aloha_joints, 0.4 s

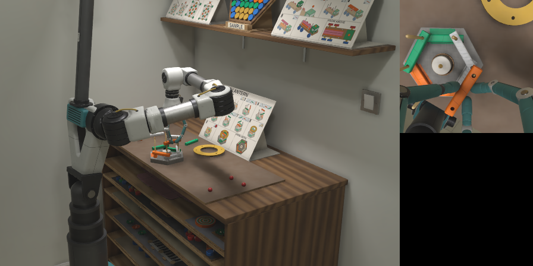R joints 112 31 -90 109 -77 93 -9, 440 -24 110, 0 0 -100, -5 -100 0, 16, tips 0 -17 199, 11 7 198, -11 7 198. Torso joints 247. Base. Camera -832 -1754 863, 60 73 -32, 77 -64 0
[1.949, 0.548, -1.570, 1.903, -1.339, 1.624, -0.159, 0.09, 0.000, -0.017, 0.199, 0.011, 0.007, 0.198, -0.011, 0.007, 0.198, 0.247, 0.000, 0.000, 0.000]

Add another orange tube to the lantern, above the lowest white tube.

[1.891, 0.552, -1.603, 1.926, -1.407, 1.578, -0.148, 0.01, 0.000, -0.013, 0.198, 0.009, 0.002, 0.198, -0.010, 0.004, 0.198, 0.247, 0.000, 0.000, 0.000]
